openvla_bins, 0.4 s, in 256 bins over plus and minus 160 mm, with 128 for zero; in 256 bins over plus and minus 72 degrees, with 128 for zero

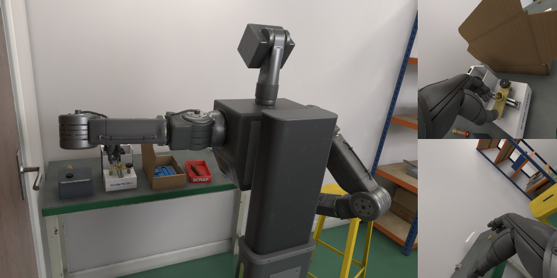R 281 137 1343, -64 -36 68, 77 -20 61, 81, tips 13 -10 103, 18 89 104, 3 90 105, -11 90 102, -24 88 86. L -383 83 1229, -8 94 34, -19 32 -93, 24, tips 13 -21 104, 20 -58 105, 5 -58 105, -8 -34 55, -18 -33 47. Base. Camera 653, 8 -94 -34

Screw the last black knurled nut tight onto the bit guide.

128 128 128 128 128 128 255 128 128 128 128 128 128 128 128 128 128 128 128 128 128 128 78 132 100 133 69 107 78 128 128 128 128 128 128 128 128 128 128 128 128 128 128 131 128 128 128
